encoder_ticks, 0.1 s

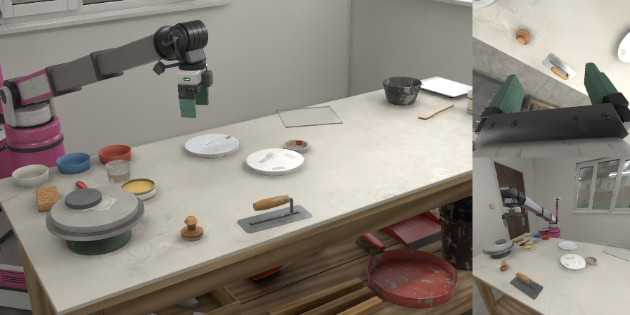R joints 34 108 328 340 0 -108 -34, 885 -649 317, 0 0 -100, 0 100 0, 94. Camera 1398 -2091 822, -25 88 -39, 97 26 -4
2440,3282,328,340,2048,814,1656,94

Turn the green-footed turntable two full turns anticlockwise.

2440,3281,328,340,2049,814,1656,94
